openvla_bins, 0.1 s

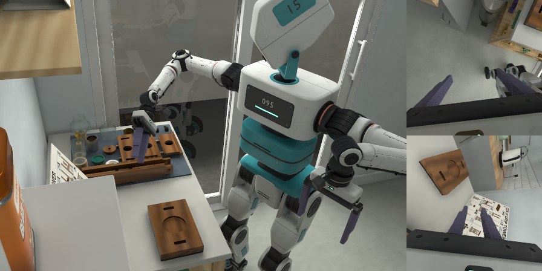R -242 81 1380, -10 88 -46, -28 -47 -84, 38. L 341 254 1067, -6 83 55, -69 -43 58, 128. Base. Camera 1042, 5 -84 -54

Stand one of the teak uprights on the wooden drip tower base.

128 131 129 119 139 127 76 128 128 128 128 128 128 255 128 128 128
